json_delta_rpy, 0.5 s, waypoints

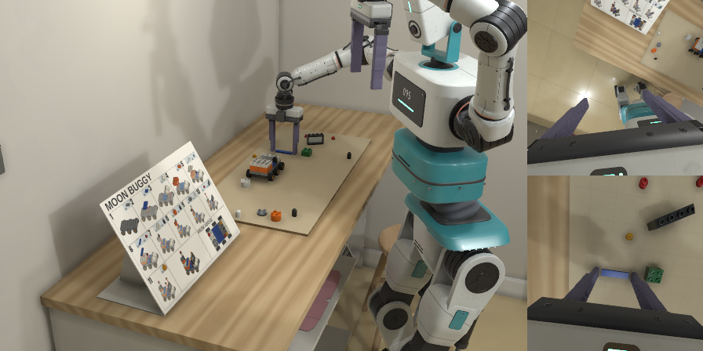R 331 -628 24, 0 0 -100, -84 55 0, 76. L 330 174 530, 0 0 -100, 0 -100 0, 128. Base. Camera 818 1492 923, -17 -89 -42, -98 19 0

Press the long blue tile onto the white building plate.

{"right": {"position": {"x": 0.0, "y": -0.1, "z": 0.0}, "grip": 0.45}}
